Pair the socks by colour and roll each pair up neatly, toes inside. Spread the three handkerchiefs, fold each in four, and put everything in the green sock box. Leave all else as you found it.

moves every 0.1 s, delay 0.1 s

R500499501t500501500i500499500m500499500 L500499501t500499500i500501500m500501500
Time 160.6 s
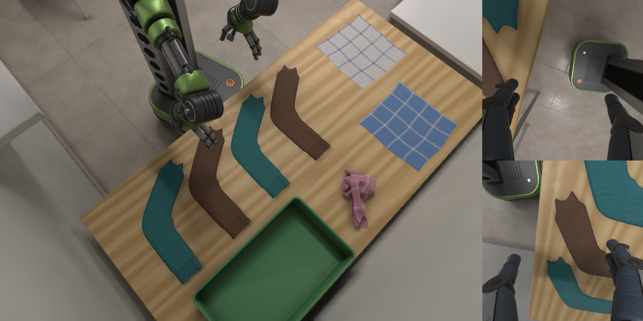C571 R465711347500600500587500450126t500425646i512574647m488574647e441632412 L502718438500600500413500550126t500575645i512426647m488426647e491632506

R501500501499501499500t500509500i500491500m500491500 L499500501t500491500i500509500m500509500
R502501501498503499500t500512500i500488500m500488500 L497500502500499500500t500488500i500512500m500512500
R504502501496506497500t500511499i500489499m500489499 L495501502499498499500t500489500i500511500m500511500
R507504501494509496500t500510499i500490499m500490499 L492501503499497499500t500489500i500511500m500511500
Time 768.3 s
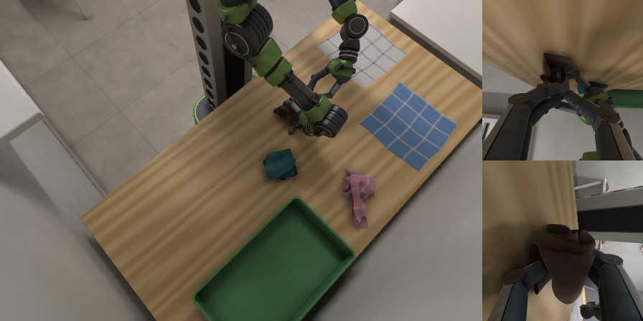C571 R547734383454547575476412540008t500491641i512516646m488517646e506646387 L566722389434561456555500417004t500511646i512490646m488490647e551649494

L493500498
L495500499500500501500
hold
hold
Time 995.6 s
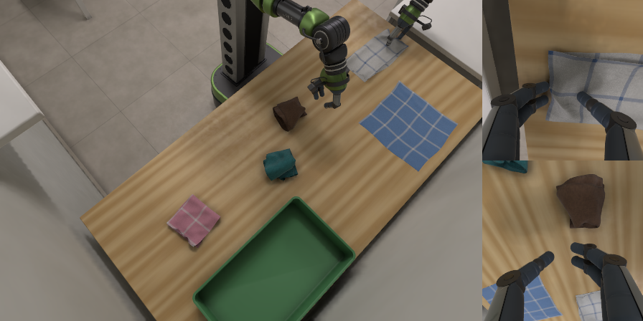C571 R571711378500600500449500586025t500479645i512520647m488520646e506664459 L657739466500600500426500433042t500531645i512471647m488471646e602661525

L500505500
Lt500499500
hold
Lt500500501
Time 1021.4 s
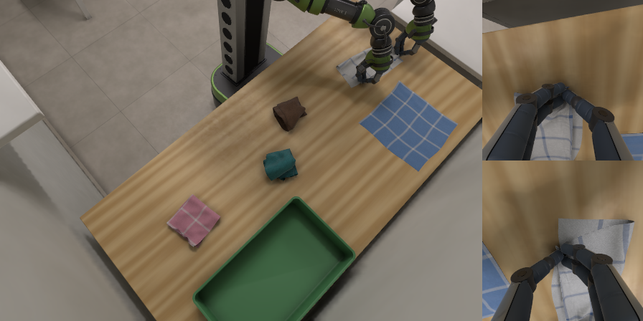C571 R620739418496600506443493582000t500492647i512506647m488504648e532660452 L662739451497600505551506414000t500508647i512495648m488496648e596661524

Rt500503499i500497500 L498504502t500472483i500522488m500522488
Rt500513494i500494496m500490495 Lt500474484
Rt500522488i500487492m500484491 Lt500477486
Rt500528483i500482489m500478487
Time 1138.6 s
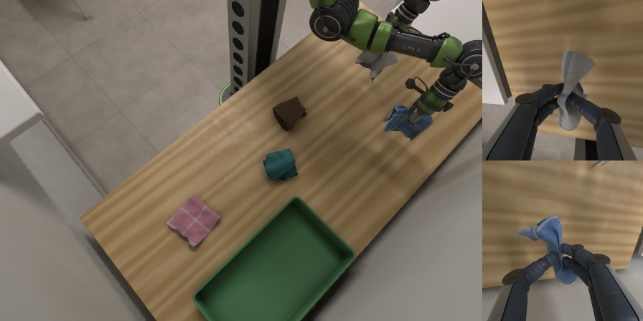C571 R638701362516597519560475576001t500486645i512504647m488504647e562648404 L627704425519597513418523447000t500511644i512497646m488497647e595660505

R502485499502503499500 L526486503502496497500
R502486499502503499500 L528487504502496497500
R502487499502503499500 L530488505502496497500
R502487498502503498500 L532490505502496497500
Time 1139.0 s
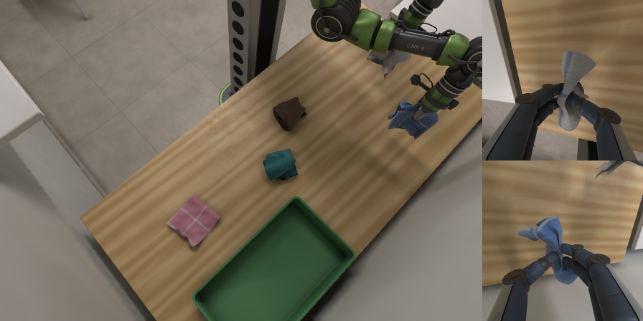C571 R639696361518596521562472573001t500486645i512504647m488505647e563647402 L637699426521596516422527444000t500511644i512497646m488497647e598660500

R502488498502504498500 L533491505502496497500
R502490499502504498500 L535492506502496497500
R502492499502503498500 L536493506502497497500
R502494499502503498500 L536494506502497497500
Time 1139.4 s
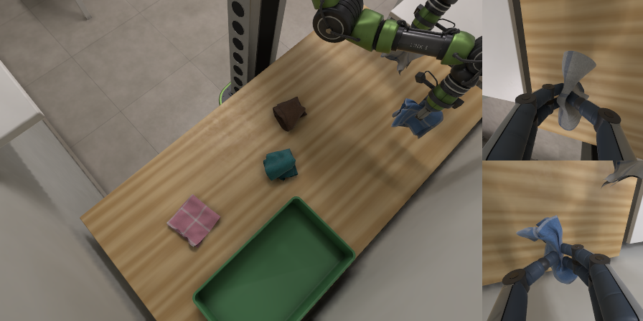C571 R640692360522595523564469570001t500486645i512504647m488505647e564647401 L649696428523595520425531441000t500511644i512497646m488497647e602659496

R502496499 L534496506501497497500
R502497499501502499500 L529497506501497498500
R501498499501502499500 L523498505501498498500
L514499503
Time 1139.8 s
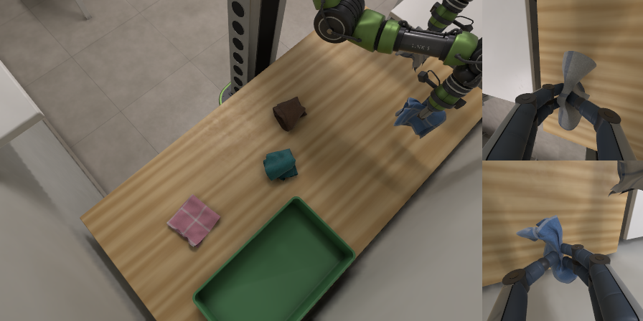C571 R641691360523594524566467568001t500486645i512504647m488505647e564646401 L660694429525594522428533439000t500511644i512497646m488497647e606658493

hold
hold
R499499501
hold
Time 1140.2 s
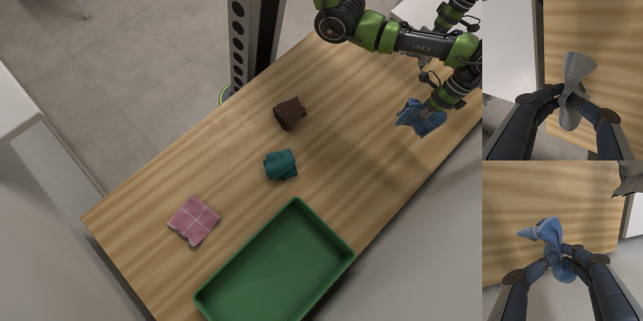C571 R641691360524594524566466567001t500486645i512504647m488505647e564646400 L664694430526594523429534439000t500511644i512497646m488497647e607658492

hold
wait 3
B500498500
B499493500
B499486500
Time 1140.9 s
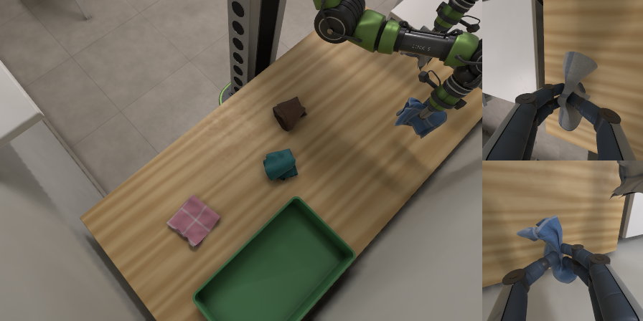C571 R641691360524594524566466567001t500486645i512504647m488505647e564646400 L663694430526594522429534439000t500511644i512497646m488497647e607658492

B498478500
B498470500
B497463500
B496456500
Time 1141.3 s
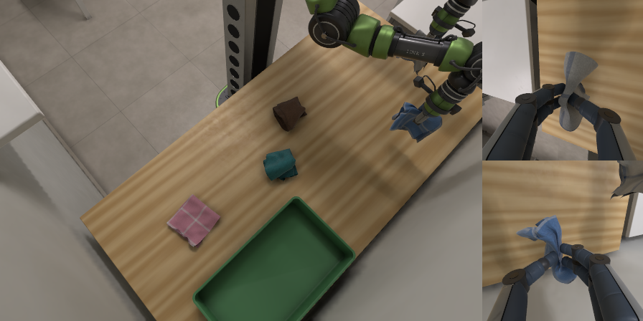C571 R635691354524594524566466567001t500486645i512504647m488505647e558646394 L658695425526594522429534439000t500511644i512497646m488497647e601658486

B495450500
B495445500
B495441500
B495437500
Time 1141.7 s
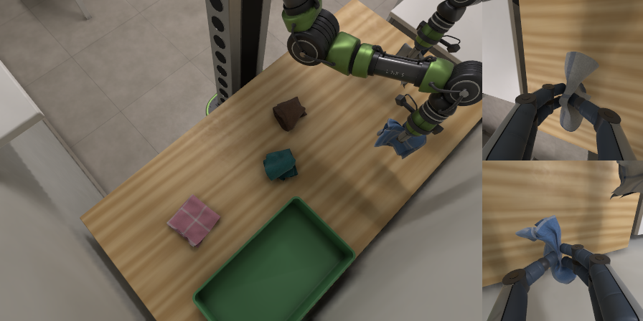C571 R618690338524594524566466567001t500486645i512504647m488505647e539646376 L641694408526594522429534439000t500511644i512497646m488497647e582658468

B494433500
B494430500
B493428499
B494427499
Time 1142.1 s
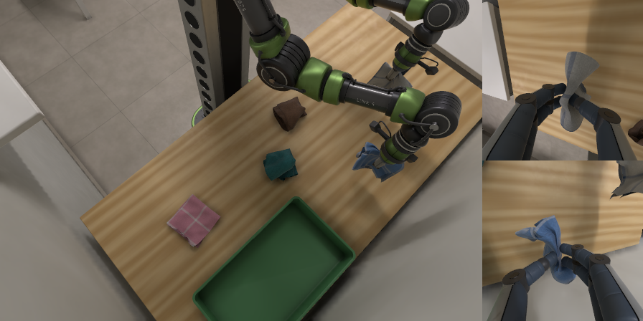C571 R601691321524594524566466567001t500486645i512504647m488505647e524646361 L623695391526594522429534439000t500511644i512497646m488497647e567658453

B494427500
B494428500
B493430500
B494433500
